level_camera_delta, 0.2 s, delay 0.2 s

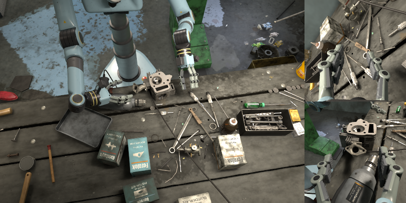R -139 896 509, 82 34 46, 49 0 -87, 85. L 154 887 513, 15 48 -86, -68 68 27, 47. Camera 1019, -2 90 45, 100 2 0

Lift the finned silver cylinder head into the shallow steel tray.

R500500500 L479526560484544456492
